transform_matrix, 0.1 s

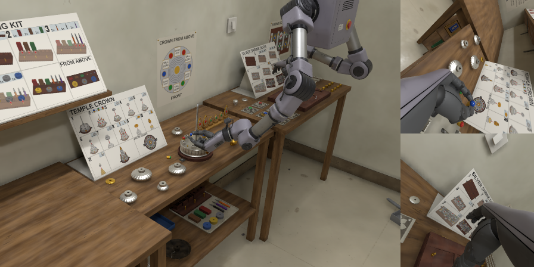R 308 -283 188, 12 -38 -92, 92 -30 25, 96, tips 15 -12 123, 26 105 124, 5 106 125, -16 106 122, -40 102 103. L 264 570 127, 99 12 2, 7 -71 70, 2, tips 13 -34 124, 21 -58 126, 5 -45 65, -12 -42 58, -28 -40 53. Base. Camera -662 1714 888, 55 -70 -45, -77 -63 5
right matrix: 0.368 0.921 0.123 0.308 0.877 -0.300 -0.376 -0.283 -0.310 0.246 -0.918 0.188; gripper: 0.096; thumb: 0.015 -0.012 0.123; index: 0.026 0.105 0.124; middle: 0.005 0.106 0.125; ring: -0.016 0.106 0.122; little: -0.040 0.102 0.103
left matrix: -0.101 0.071 0.992 0.264 0.692 -0.711 0.122 0.570 0.714 0.699 0.022 0.127; gripper: 0.002; thumb: 0.013 -0.034 0.124; index: 0.021 -0.058 0.126; middle: 0.005 -0.045 0.065; ring: -0.012 -0.042 0.058; little: -0.028 -0.040 0.053
base: 0.000 0.000 0.000

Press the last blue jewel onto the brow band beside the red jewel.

left matrix: 0.097 0.040 0.994 0.278 0.541 -0.841 -0.019 0.569 0.835 0.540 -0.104 0.117; gripper: 0.000; thumb: 0.016 -0.045 0.121; index: 0.020 -0.047 0.121; middle: 0.005 -0.045 0.063; ring: -0.012 -0.043 0.056; little: -0.028 -0.040 0.052
